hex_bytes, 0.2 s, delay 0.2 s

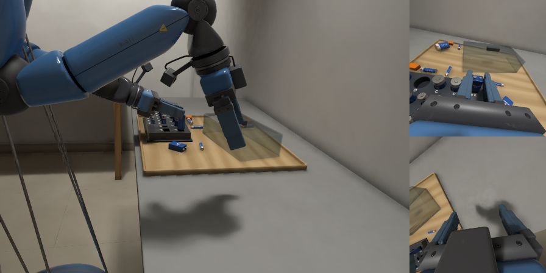R 71 183 591, 41 91 8, -7 12 -99, 94. L -60 251 948, 91 35 21, 22 0 -97, 25. Base. Camera 1121, 2 32 95, 100 -7 0

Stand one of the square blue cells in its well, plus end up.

8008008008008008000007C6800815805810813FFF800800800
